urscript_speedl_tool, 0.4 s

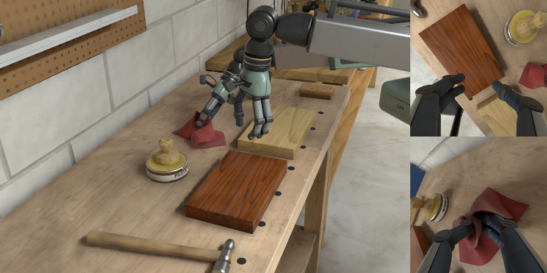R -46 580 1176, -61 66 -44, 0 56 83, 0, tips 0 -8 146, 12 3 147, -12 4 147. L 76 462 907, -13 99 2, -49 -8 87, 48, tips 0 33 146, 12 -32 147, -12 -32 147. Camera 615, -2 47 88, 100 5 0

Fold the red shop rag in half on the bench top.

speedl(in_tool([-0.001, 0.006, 0.003, -0.07, -0.07, 0.54]), a=5) # right
rq_move(255) # right
set_thumb([0.000, 0.000, 0.000]) # right
set_index([0.000, 0.000, 0.000]) # right
set_middle([0.000, 0.000, 0.000]) # right
speedl(in_tool([0.000, 0.000, 0.000, 0.00, 0.00, 0.00]), a=5) # left
rq_move(158) # left
set_thumb([0.000, 0.000, 0.000]) # left
set_index([0.000, 0.000, 0.000]) # left
set_middle([0.000, 0.000, 0.000]) # left
